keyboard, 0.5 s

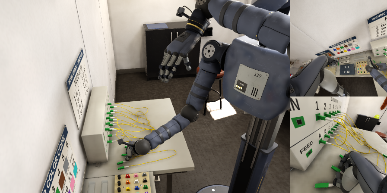R -143 889 819, -44 90 0, 0 0 100, 7, tips 18 32 106, 18 63 108, 6 43 74, -10 40 66, -21 39 59. L 88 316 657, 0 100 0, 84 0 54, 96, tips 15 12 123, 21 -106 124, 4 -106 125, -13 -107 122, -28 -104 102. Base. Camera 1787, -2 53 85, 100 5 0

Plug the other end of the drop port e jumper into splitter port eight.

R> x7 thumb 0 1 0 index 2 -6 0
